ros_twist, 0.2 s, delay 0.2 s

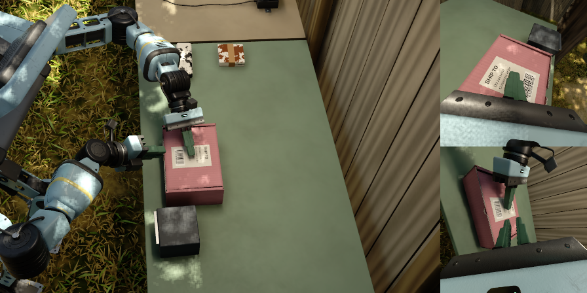R 566 41 176, 67 57 -47, 47 17 87, 12. L 640 117 99, 42 -71 -57, -86 -50 -1, 0. Base. Camera 847 -866 1541, -7 58 -81, 98 21 6

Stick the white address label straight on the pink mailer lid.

right_twist: {linear: {x: 0.000, y: 0.000, z: 0.000}, angular: {x: 0.00, y: 0.00, z: 0.00}}
right_gripper: {position: 0.012}
left_twist: {linear: {x: -0.057, y: -0.019, z: 0.027}, angular: {x: 0.00, y: 0.00, z: 0.00}}
left_gripper: {position: 0.000}
cmd_vel: {linear: {x: 0.000, y: 0.000}, angular: {z: 0.00}}
